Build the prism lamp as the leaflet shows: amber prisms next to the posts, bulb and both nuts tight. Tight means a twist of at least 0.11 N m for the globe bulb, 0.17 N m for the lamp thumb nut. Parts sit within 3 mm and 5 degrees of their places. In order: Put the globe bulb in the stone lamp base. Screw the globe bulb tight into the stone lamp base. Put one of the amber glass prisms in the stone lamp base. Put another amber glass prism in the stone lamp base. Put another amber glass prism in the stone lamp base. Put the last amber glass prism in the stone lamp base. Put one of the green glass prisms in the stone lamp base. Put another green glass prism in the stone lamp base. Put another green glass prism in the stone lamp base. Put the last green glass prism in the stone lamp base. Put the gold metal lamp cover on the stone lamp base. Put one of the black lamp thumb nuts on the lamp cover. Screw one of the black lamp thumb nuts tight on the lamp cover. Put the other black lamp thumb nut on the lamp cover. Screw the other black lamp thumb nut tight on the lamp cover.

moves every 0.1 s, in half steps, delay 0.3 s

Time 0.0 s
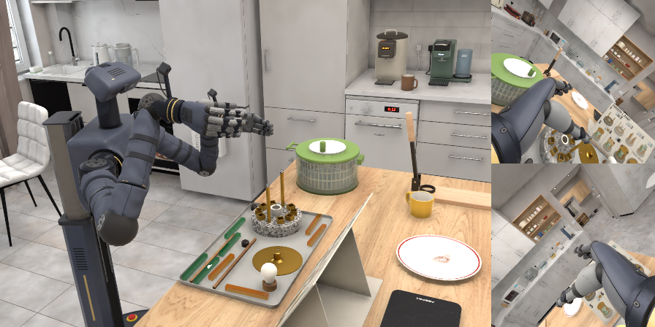C523 R490589542597513522522495403096t515488623i521606624m504606625r487607622l472604602e415649514 L500642652534519408406508467096t515512623i521394624m504394625r487393622l472396602e448704728

hold
R500496500 L500496500
R500486500e500486500 L500486500e500486500
R500472500e497472499 L500472500e498472501
R498460501e497460499 L498460501e498460501
R498450501e503454503 L498452501e504454498
R498444501e509452505 L500444500e509448496
R500452500e505454502 L500450500e506452498
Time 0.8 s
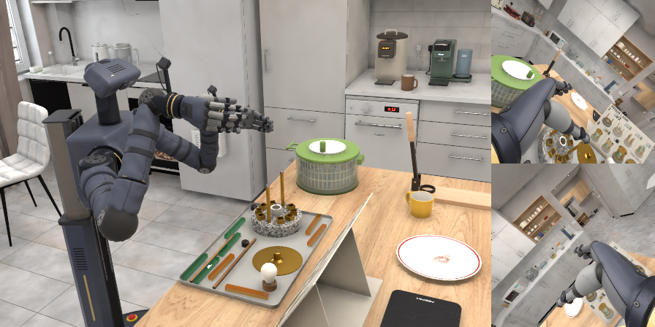C523 R490585542597513522522495403096t515488623i521606624m504606625r487607622l472604602e415646514 L501637652534519408406508467096t515512623i521394624m504394625r487393622l472396602e448701728

R500458500e500458500 L500458500e500458500
R500460500e500458500 L500460500e498460501
R500458500e500458500 L500458500e498458501
R501456502e500456500 L500456500e498456501
R500454500e500454500 L500456500e498456501
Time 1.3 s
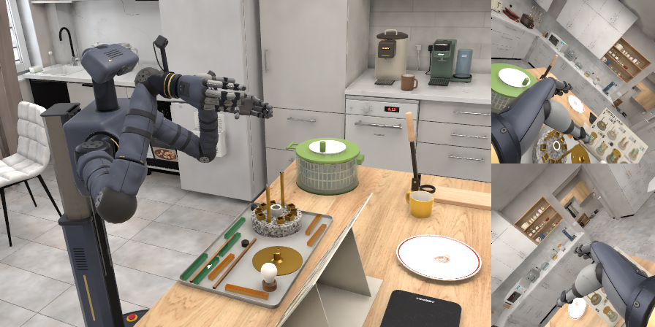C523 R490572542597513522522495403096t515488623i521606624m504606625r487607622l472604602e416634514 L500624652534519408406508467096t515512623i521394624m504394625r487393622l472396602e449688728

R500454500e500454500 L498454501e500454500
R500456500e497456499 L498456501e500456500
R498456501e500456500 L500456500e500458500
R498462501e495460498 L501462502e496462502
R500474500e489468496 L500474500e489470505
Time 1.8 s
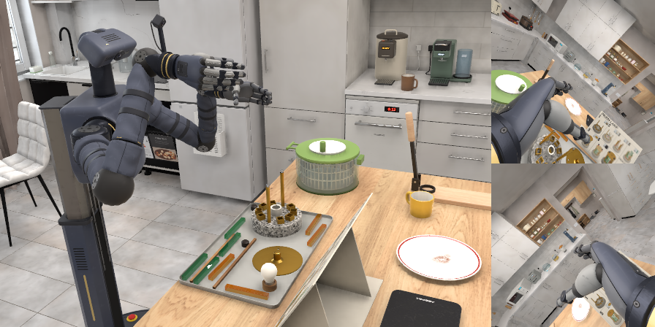C523 R490560542597513522522495403096t515488623i521606624m504606625r487607622l472604602e416622514 L500612652534519408406508467096t515512623i521394624m504394625r487393622l472396602e449677728

R500488500e492482497 L500488500
hold
hold
hold
hold
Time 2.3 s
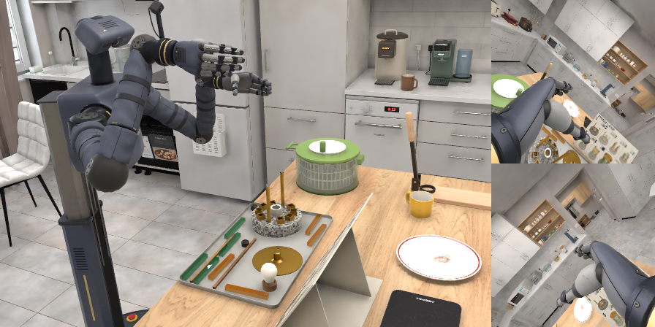C523 R490553542597513522522495403096t515488623i521606624m504606625r487607622l472604602e414613514 L500606652534519408406508467096t515512623i521394624m504394625r487393622l472396602e447668729

hold
B500500495
B500500484
B500500469
R498500495 B500500456
